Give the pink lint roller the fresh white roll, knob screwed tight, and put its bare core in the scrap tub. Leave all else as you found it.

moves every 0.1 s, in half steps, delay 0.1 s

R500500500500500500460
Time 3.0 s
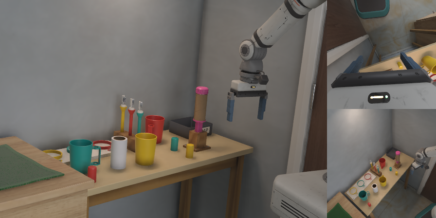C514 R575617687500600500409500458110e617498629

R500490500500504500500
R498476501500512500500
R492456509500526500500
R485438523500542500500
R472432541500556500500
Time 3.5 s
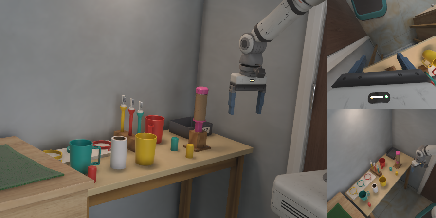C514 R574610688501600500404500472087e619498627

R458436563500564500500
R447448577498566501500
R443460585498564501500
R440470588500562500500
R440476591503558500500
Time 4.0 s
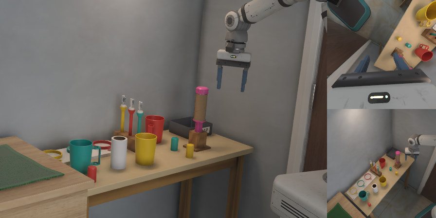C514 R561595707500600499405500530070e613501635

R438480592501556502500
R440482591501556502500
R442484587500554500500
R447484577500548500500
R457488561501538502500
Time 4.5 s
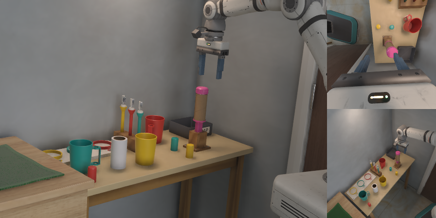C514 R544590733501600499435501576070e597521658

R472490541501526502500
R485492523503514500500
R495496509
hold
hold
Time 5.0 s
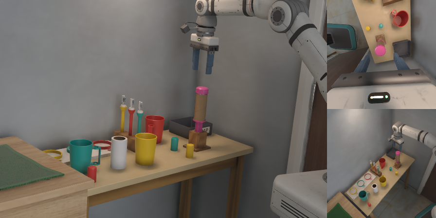C514 R540589739500600500446500584070e594527663

hold
R503500500 B501500501
R507500499 B502500503
R509500498498502501500 B503500506
R509498495 B504500510
R509498492 B505500514
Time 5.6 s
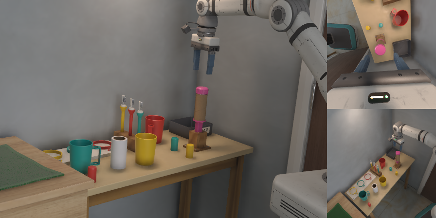C514 R541589740500600500446500584070e594526663

R512498490 B506501517
R518498493502502499500 B508501520
R524502498502504499500 B509502522
R530502502500506500500 B510502523
R537498501500506500500 B511503524
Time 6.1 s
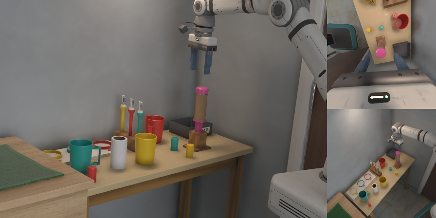C514 R537589737500600500444500583070e593521662

R542500504500506500500 B511504524
R546500506500508500500 B511504525
R553500508500508500500 B512505524
R557500510500508500500 B513506524
R557500510500510500500 B513507523
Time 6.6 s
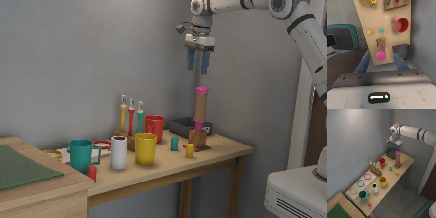C514 R535589735500600500442500581070e592516662

R561498512499510498500 B513507522
R564500515499510498500 B513508520
R562502516500512500500 B513509519
R563500513500512500500 B512509519
R561498512500510500500 B512510519
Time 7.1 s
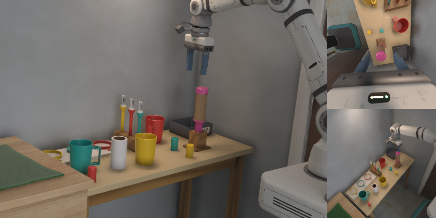C514 R535589736500600500442500582070e591512663

R557500510500508500500 B511511520
R553502508500508500500 B511511520
R552500507500508500500 B511512520
R550498508500508500500 B511513519
R547500510500508497500 B510513517
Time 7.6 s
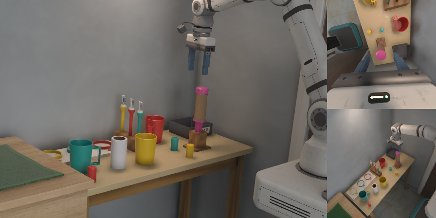C514 R536589736499600500442500582070e591507664

R547500510500508500500 B509514516
R544500510500508500500 B508515514
R540500508500506500500 B508515514
R535500508500506500500 B507516513
R528500506500506500500 B506516511
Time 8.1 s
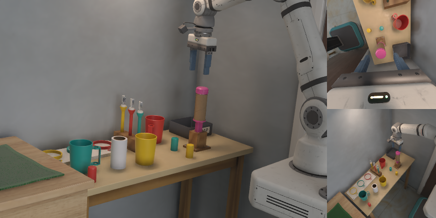C514 R537589737500600500443500582070e591505664

R526498507 B505516510
R523498502500504500500 B504517509
R515500503 B503517508
R510500502
R507498502502502499500
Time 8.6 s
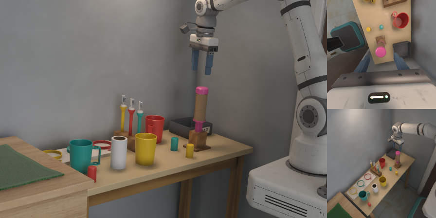C514 R539589738499600500445500583070e591504665

R505498503
R503500503
hold
R502500499
hold
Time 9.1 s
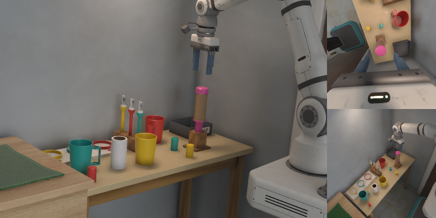C514 R540589739500600500445500584070e591504665

hold
R500506500500514500492 B500500500
R503514500500532500500
R504522499500552500500
R504532502500570500500
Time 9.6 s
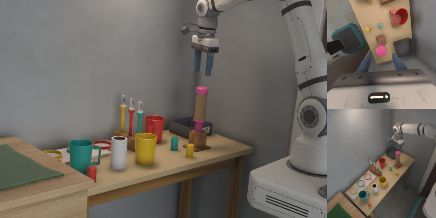C514 R541590738500600501455500589062e591504665

R504536502498582501500
R507536502498588501500
R507538499500590500500
R506538501500586500500
R503532500500572500500
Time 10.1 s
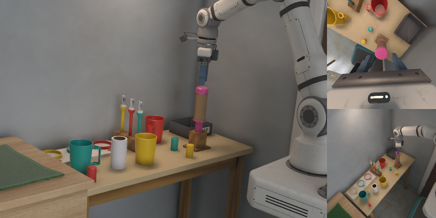C514 R542600739500600500528500596062e590505667

R503526500500556500500
R503522500500536500500
R502520499500522500500
R500514500
hold
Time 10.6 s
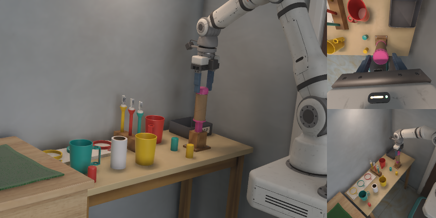C514 R543607739500600500568500573062e589507669

hold
hold
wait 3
R499496498500500500460
R497496500500500500460
R497498500501500502460
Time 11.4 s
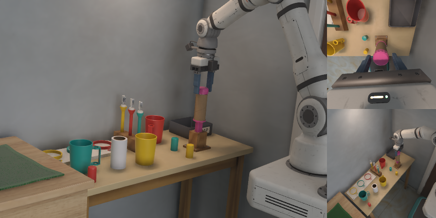C514 R542607739500600500569500573062e589507670

hold
hold
R500498500500492500460
R500498500500450500460
R500498500500406500460
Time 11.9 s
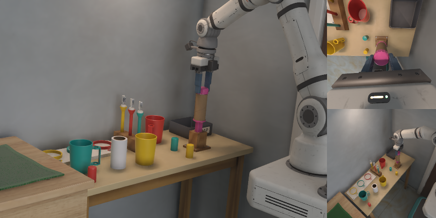C514 R542607739500600500564500577043e589506669

R500498500500384500490
R500498500502380499490
R500498500502378499490
R500498500502378499500
R500500500500380500500
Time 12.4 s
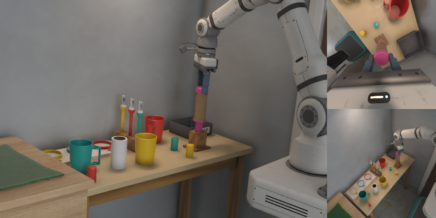C514 R542607739500600500462500593043e589507669

R500500500502380499500
R500500500503380500500
R500498500501380502500
R500498500501380502500
R500498500501378502500
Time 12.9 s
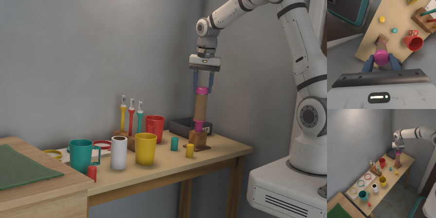C514 R542607739500600500400500495043e589507669

R500498500501378502500
R500498500501380502500
R500500500503380500500
R500500500503380500500
R500498500500380500500
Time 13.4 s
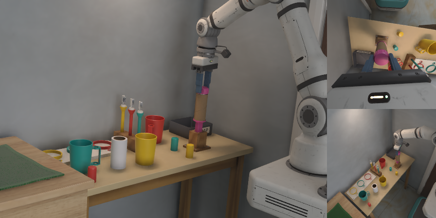C514 R542607739500600500451500413043e589506669

R500498500500378500500
R500500500502378499500
R500500500502380499500
R500498500500380500500
R500498500500380500500
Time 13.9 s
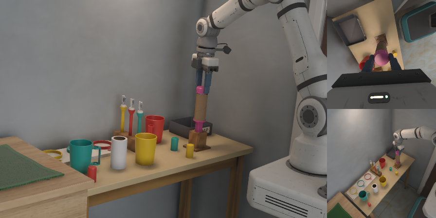C514 R542607739500600500567500425043e589507669

R502498499501380502500
R502498499501378502500
R500498500502378499500
R500498500502388499500
R500500500500430500500
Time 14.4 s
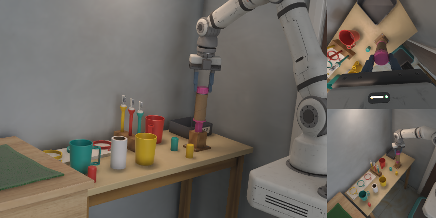C514 R542607739500600500597500526043e589506669

R500500500500474500500
hold
hold
R500500500501502502511
R500500500501510502500
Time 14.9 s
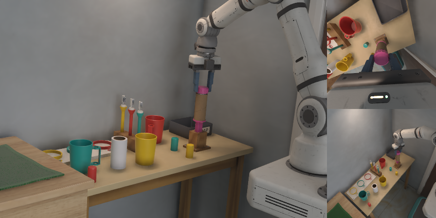C514 R542607739500600500593500537043e589507669

R500500500500550500500
R500498500498594501500
R500498500498616501500
R502500499500620500500
R502500499500620500500
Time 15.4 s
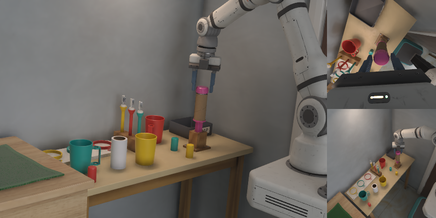C514 R542607739500600500591500458054e589506669

R500500500498620501500
R500498500498620501500
R500500500499620498500
R500500500499620498500
R500500500498620501500
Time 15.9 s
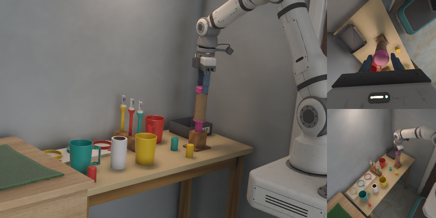C514 R542607739500600500501500400054e589507669

R500500500498620501500
R500500500500622500500
R500500500500622500500
R502498499500620500500
R502498499498620501500
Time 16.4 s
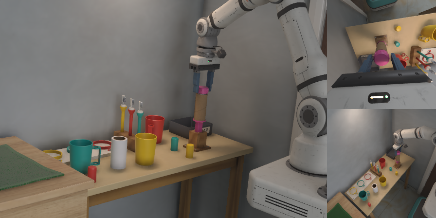C514 R542607739500600500410500456054e589506669

R500500500498620501500
R500500500498620501500
R500500500500620500500
R500500500500620500500
R500500500500620500500
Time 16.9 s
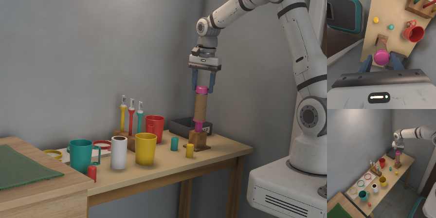C514 R542607739500600500421500561054e589506669

R500500500498622501500
R500498500498622501500
R500498500500620500500
R500500500500620500500
R500500500500620500500
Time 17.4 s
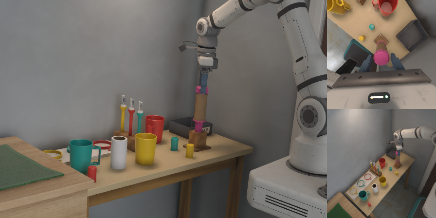C514 R542607739500600500522500598054e589506669

R500500500498612501460
R500500500500570500460
R502500499500526500460
hold
R500498500500492500460
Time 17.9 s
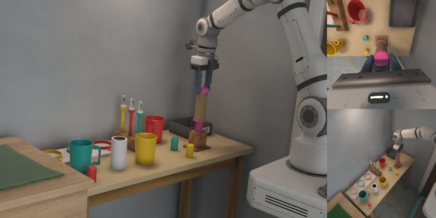C514 R542607739500600500569500572043e589506669

R500498500500450500490
R500498500500404500490
R500498500500384500490
R500498500502380499500
R500498500503380500500
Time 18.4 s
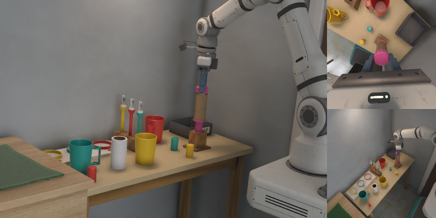C514 R542607739500600500495500600042e589507669

R500498500501380502500
R500498500500380500500
R500498500500378500500
R500500500501378502500
R500500500501380502500
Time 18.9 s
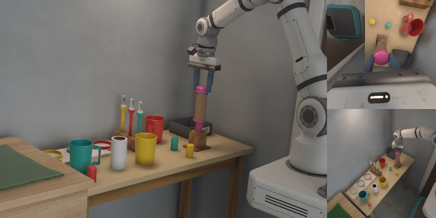C514 R542606739500600500413500549042e589507669

R500498500501380502500
R500498500500380500500
R500498500501380502500
R500498500501378502500
R499498498501378502500
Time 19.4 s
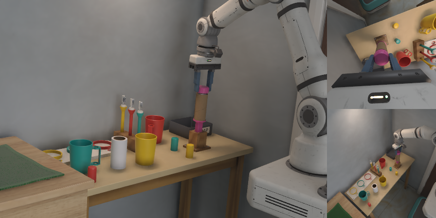C514 R542606739500600500425500434042e589506669

R499500498500380500500
R499500498500380500500
R500498500500380500500
R500498500500380500500
R500500500500380500500
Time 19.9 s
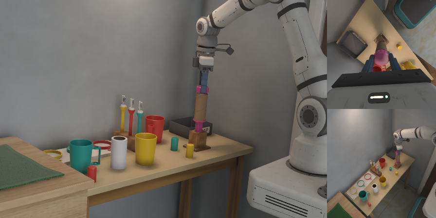C514 R542606739500600500516500401042e589506669

R502500499500378500500
R502498499500378500500
R500498500500380500500
R500500500500380500500
R500500500500380500500
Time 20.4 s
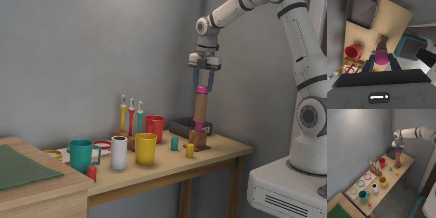C514 R542606739500600500599500483042e589506669

R502500499500388500500
R500500500500428500500
hold
R500500500500496500500
hold
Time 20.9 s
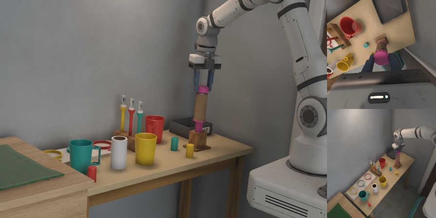C514 R542606739500600500593500537042e589506669

R500500500500500500512
hold
R500500500500510500500
R500500500500550500500
R502498499500594500500
R502498499500616500500
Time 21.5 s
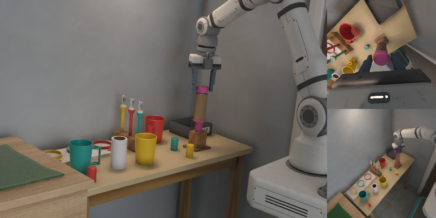C514 R542606739500600500600500501054e589506669

R500500500500620500500
R500500500500620500500
R500500500498620501500
R500498500498620501500
R500500500500620500500
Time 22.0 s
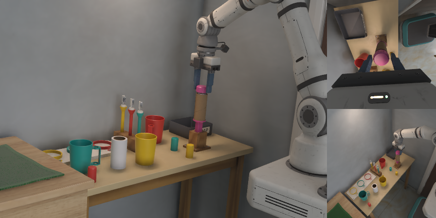C514 R542606739500600500554500416054e589506669

R500500500500620500500
R500500500500622500500
R500498500498622501500
R500500500498620501500
R500500500498620501500
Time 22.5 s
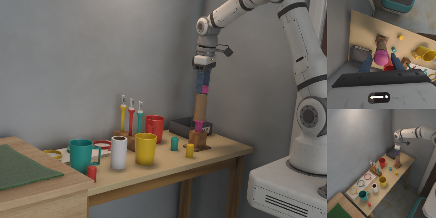C514 R542606739500600500448500415054e589506669

R502500499500620500500
R500500500500620500500
R500498500498620501500
R500498500498620501500
R500500500498622501500
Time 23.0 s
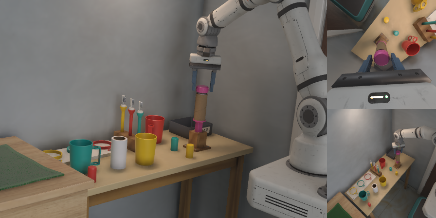C514 R542606739500600500401500510054e589506669

R500500500498622501500
R500500500500620500500
R502500499500620500500
R500500497498620501500
R500498500498620501500
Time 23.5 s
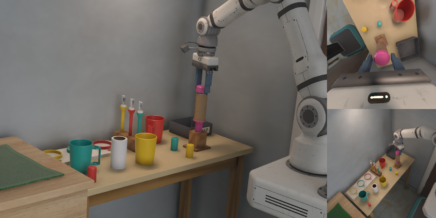C514 R542606739500600500466500594054e589506669

R501498502500620500500
R500500500500620500500
R499500498500612500460
R500500500500570500460
R500500500500526500460
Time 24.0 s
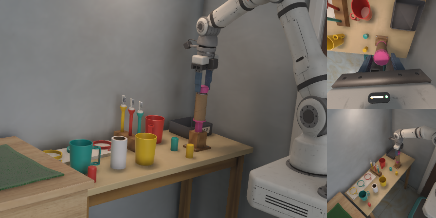C514 R542606739500600500565500576051e589506669

R500500500500504500460
R500500500500492500490
R500500500500450500490
R500500500500406500490
R500500500500384500500
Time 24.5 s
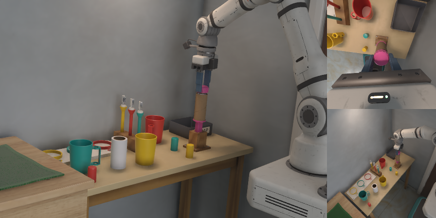C514 R542606739500600500539500592042e589506669

R500500500500380500500
R500500500500378500500
R500500500500378500500
R502500499502380499500
R502500499502380499500
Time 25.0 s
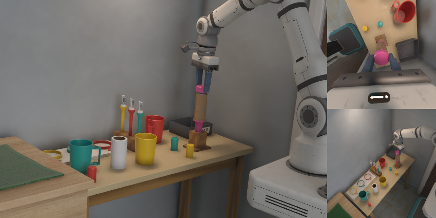C514 R542606739500600500434500575042e589506669

R500500500502380499500
R500500500500380500500
R500500500500378500500
R500500500502378499500
R500500500502380499500
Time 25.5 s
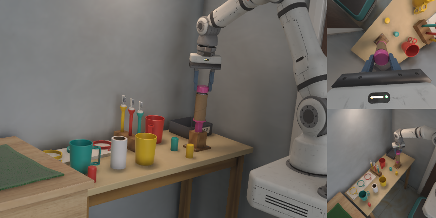C514 R542606739500600500401500483042e589506669

R500500500501380502500
R500500500501380502500
R500500500501380502500
R500500500502380499500
R500500500501378502500
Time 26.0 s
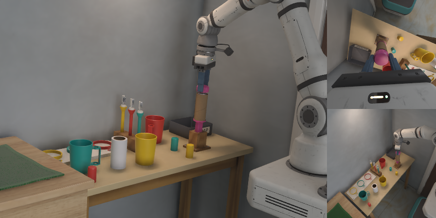C514 R542606739500600500472500404042e589506669

R500500500501378502500
R500500500500380500500
R498500501500380500500
R500500500500380500500
R500500500501380502500
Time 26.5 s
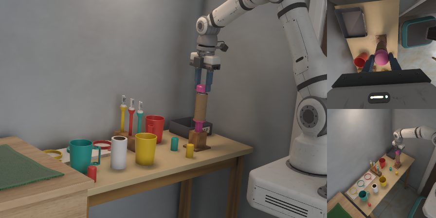C514 R542605739500600500575499433042e589506669

R500500500501378502500
R500500500500378500500
R500500500500388500500
R500500500501430502500
R500500500501474502500
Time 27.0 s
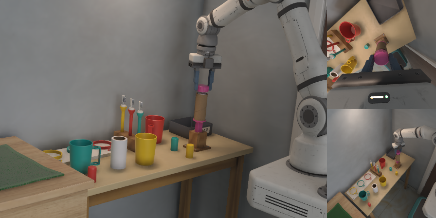C514 R542605739500600500594500535042e589506669

R500500500500496500500
hold
hold
R500500500500500500512
R500500500500508500500
R500500500500548500500
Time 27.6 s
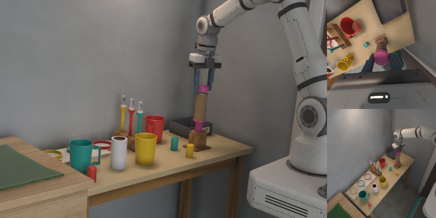C514 R542605739500600500593500536043e589506669

R500500500500588500500
R500500500500606500500
R499500498498612501500
R499500498498612501500
R502498499500612500500
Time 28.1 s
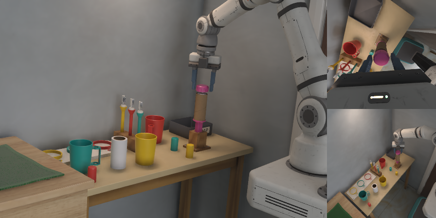C514 R542605739500600500593500463054e589506669

R503498500500612500500
R500500500500612500500
R500500500500612500500
R500500500500604500460
R500498500498566501460
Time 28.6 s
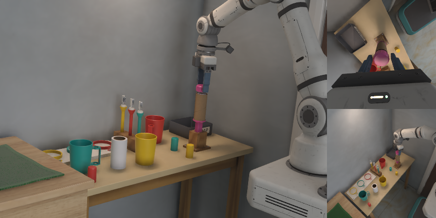C514 R542605739500600500515500401054e589506669

R500500500498524501460
hold
R500500500500492500460
R500500500502454499490
R500500500502412499490
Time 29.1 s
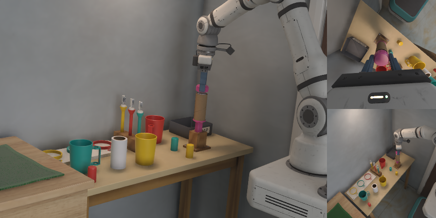C514 R542605739500600500487500401043e589506669

R500498500500392500490
R500498500500388500500
R500496500502388499500
R500494500503388500500
R500494500501388502500
